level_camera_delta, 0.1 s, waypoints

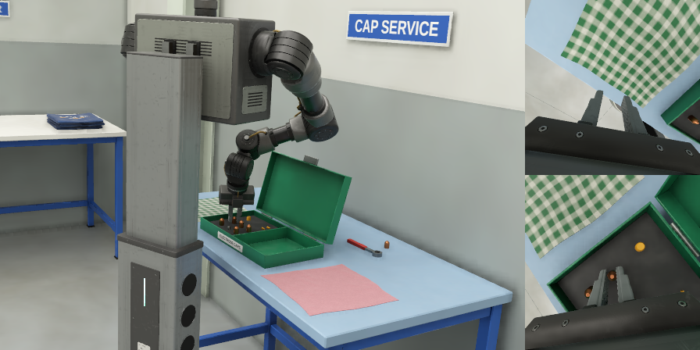R -60 618 1977, -5 93 37, 99 0 14, 15. L -261 552 2133, 0 100 0, 80 0 -59, 33. Base. Camera 659, 1 23 97, 100 -5 0

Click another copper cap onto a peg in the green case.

R500498500500501500485 L500500500500500500500 B500500500
